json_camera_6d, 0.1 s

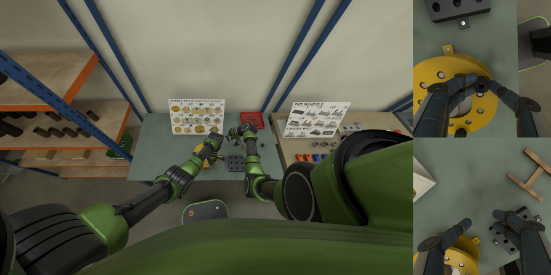R 190 33 1028, 0 50 87, 86 44 -26, 34, tips 0 -26 145, 12 25 146, -12 25 147. L 37 177 959, 1 49 87, -26 84 -47, 16, tips 0 18 144, 12 -15 146, -12 -16 146. Base. Head -11 60. Camera 1828, 0 -50 -87
{"right": {"position": [0.190, 0.033, 1.028], "rotation": [0.513, -0.743, 0.429, 0.858, 0.444, -0.256], "gripper": 0.034, "thumb": [0.000, -0.026, 0.145], "index": [0.012, 0.025, 0.146], "middle": [-0.012, 0.025, 0.147]}, "left": {"position": [0.037, 0.177, 0.959], "rotation": [0.965, 0.223, -0.139, -0.263, 0.845, -0.467], "gripper": 0.016, "thumb": [0.000, 0.018, 0.144], "index": [0.012, -0.015, 0.146], "middle": [-0.012, -0.016, 0.146]}, "base": [0.000, 0.000, 0.000], "head": [-0.186, 1.050]}

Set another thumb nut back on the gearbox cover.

{"right": {"position": [0.190, 0.033, 1.028], "rotation": [0.513, -0.743, 0.429, 0.858, 0.444, -0.256], "gripper": 0.034, "thumb": [0.000, -0.026, 0.145], "index": [0.012, 0.025, 0.146], "middle": [-0.012, 0.025, 0.147]}, "left": {"position": [0.037, 0.177, 0.958], "rotation": [0.562, 0.720, -0.407, -0.827, 0.490, -0.277], "gripper": 0.001, "thumb": [0.000, -0.013, 0.129], "index": [0.012, 0.012, 0.132], "middle": [-0.012, 0.012, 0.131]}, "base": [0.000, 0.000, 0.000], "head": [-0.186, 1.050]}
